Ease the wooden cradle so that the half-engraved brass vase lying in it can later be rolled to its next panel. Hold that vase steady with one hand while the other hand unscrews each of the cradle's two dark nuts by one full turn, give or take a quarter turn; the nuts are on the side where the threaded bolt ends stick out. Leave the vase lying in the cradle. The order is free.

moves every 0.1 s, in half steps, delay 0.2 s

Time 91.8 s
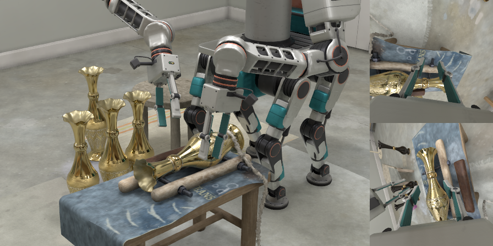C523 R488670663511577437449559563072e434593769 L516677618481597482428474436040e602629670

R500500500
L501500498
hold
hold
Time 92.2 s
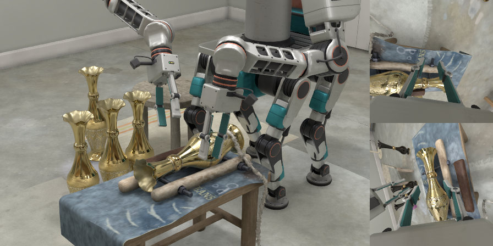C523 R487670663511577437449559563072e434593769 L516677618481597482428474436040e602629670

L501500498
hold
hold
hold
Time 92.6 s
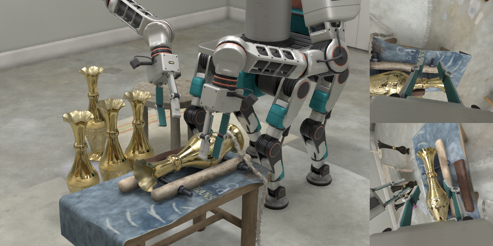C523 R487670663511577437449559563072e434593769 L516677618481597482428474436040e602629670

done
